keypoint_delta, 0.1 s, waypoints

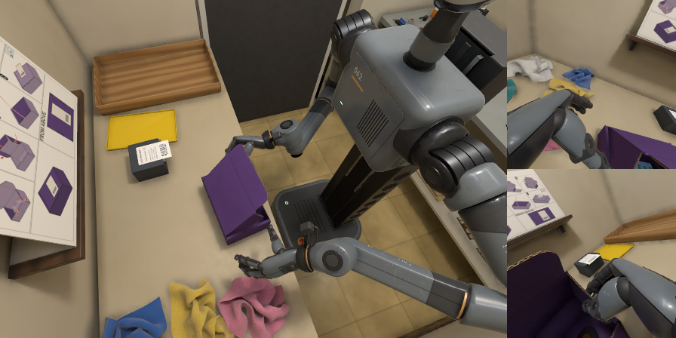R -51 745 440, -56 44 -70, -79 -1 62, 3, tips 18 35 123, 24 56 125, 6 54 125, -13 48 121. L 32 707 159, -48 62 62, 69 -17 70, 96, tips 17 12 122, 29 -105 124, 6 -106 125, -18 -106 121. Base. Camera 857, 3 87 49, 100 -4 0

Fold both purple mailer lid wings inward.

R500500500498501502505501496t500504499i500495498m500498499r500500500 L431483474581499499555529545t500500500i500500500m500500500r500501500 B500500500
